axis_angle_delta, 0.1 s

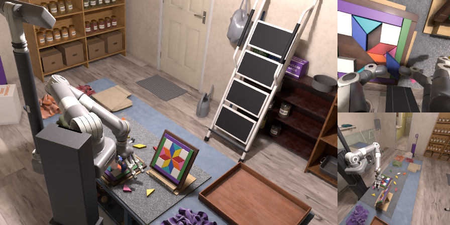R 340 -37 77, -2 -6 -100, -29 -95 6, 27, tips 0 -28 158, 30 115 165, 0 22 160, -30 111 167. Base. Camera -903 -674 1435, 79 25 -57, 34 -94 6

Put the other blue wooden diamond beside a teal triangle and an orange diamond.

position: 0.5 4.9 -0.8; rotation: 0.05 0.00 -1.00 5.7; gripper: 1.2; thumb: 0.0 0.1 -0.1; index: 0.0 0.2 -0.2; middle: 0.0 -0.3 -0.1; ring: 0.0 0.0 0.0
base: 0.0 0.0 0.0
